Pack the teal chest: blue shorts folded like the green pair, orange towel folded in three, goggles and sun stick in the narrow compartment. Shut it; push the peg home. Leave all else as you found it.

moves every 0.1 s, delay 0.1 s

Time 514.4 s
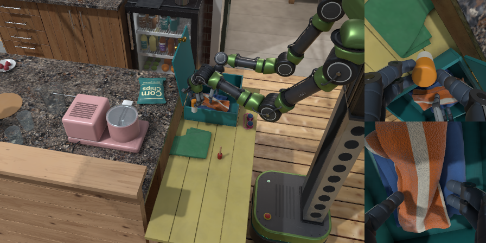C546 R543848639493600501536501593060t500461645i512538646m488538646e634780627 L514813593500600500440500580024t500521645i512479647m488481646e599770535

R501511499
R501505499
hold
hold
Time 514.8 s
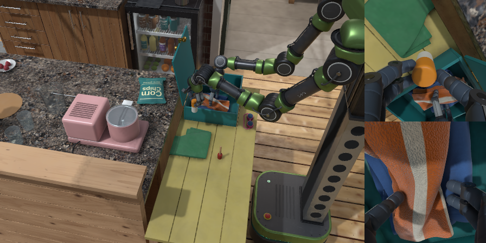C546 R543852639494600501536501593060t500461645i512538646m488538646e633779628 L514813593500600500440500580024t500521645i512479647m488481646e599770535

hold
Rt500505500i500495500m500495500
hold
Rt500505500i500495500m500495500
Rt500505500i500495500m500495500
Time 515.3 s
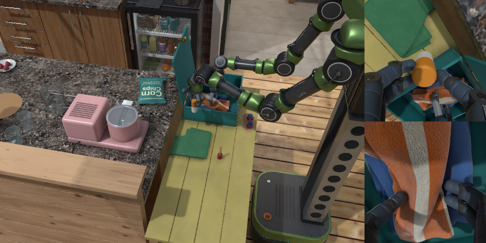C546 R543852639494600501536501593052t500465645i512534646m488534646e633779628 L514813593500600500440500580024t500521645i512479647m488481646e599770535

Rt500505500i500495500m500495500
Rt500505500i500495500m500495500
Rt500505500i500495500m500495500
Rt500505500i500495500m500495500
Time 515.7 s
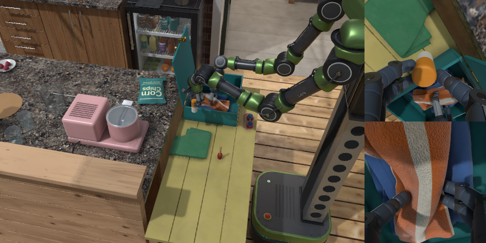C546 R543852639494600501536501593042t500470646i512529646m488529647e633779628 L514813593500600500440500580024t500521645i512479647m488481646e599770535

Rt500505500i500495500m500495500
Rt500505500i500495500m500495500
Rt500505500i500495500m500495500
Rt500505500i500495500m500495500
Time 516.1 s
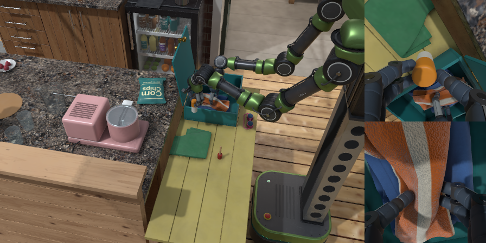C546 R543852639494600501536501593031t500476646i512524646m488524646e633779628 L514813593500600500440500580024t500521645i512479647m488481646e599770535

Rt500505500i500495500m500495500
Rt500505500i500495500m500495500
Rt500505500i500495500m500495500
Rt500506500i500495500m500495500
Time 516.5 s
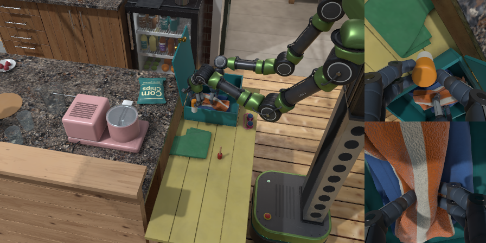C546 R543852639494600501536501593021t500480646i512518647m488518647e633779628 L514813593500600500440500580024t500521645i512479647m488481646e599770535

Rt500506500i500495500m500495500
Rt500507499i500495500m500495500
Rt500508499i500494500m500494500
Rt500503498i500493499m500493499
Rt500502499i500493499m500493499
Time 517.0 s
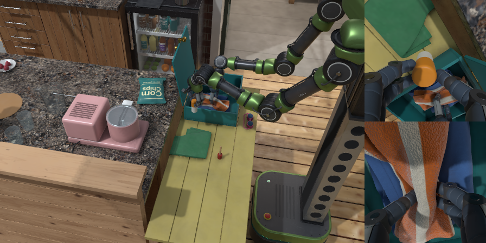C546 R543852639494600501536501593014t500484647i512515648m488515648e633779628 L514813593500600500440500580024t500521645i512479647m488481646e599770535

Ri500492499m500492499
Ri500493499m500492499
Ri500492499m500492499
Ri500496498m500494498
